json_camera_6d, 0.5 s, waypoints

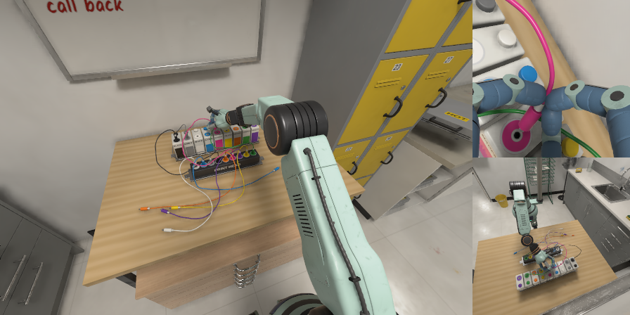R -122 -175 878, -65 -4 76, 59 -66 47, 2, tips 0 -14 133, 2 2 133, -10 6 132. Base. Camera 647, 0 -72 -70
{"arm": {"position": [-0.122, -0.175, 0.878], "rotation": [-0.482, -0.751, -0.452, 0.588, -0.659, 0.468], "gripper": 0.002, "thumb": [0.000, -0.014, 0.133], "index": [0.002, 0.002, 0.133], "middle": [-0.010, 0.006, 0.132]}, "base": [0.000, 0.000, 0.000]}

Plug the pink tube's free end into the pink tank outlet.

{"arm": {"position": [-0.120, -0.173, 0.877], "rotation": [-0.482, -0.751, -0.452, 0.588, -0.659, 0.468], "gripper": 0.000, "thumb": [0.000, -0.010, 0.131], "index": [-0.003, -0.001, 0.129], "middle": [-0.008, 0.004, 0.130]}, "base": [0.000, 0.000, 0.000]}
